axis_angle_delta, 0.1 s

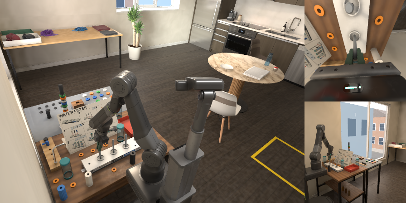R 382 213 141, -2 25 -97, -100 -6 0, 11. Base. Camera -510 480 1141, 66 -50 -56, -55 -83 8

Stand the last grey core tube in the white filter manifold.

position: 0.0 0.0 0.0; rotation: -0.98 -0.14 0.13 0.1; gripper: 3.0
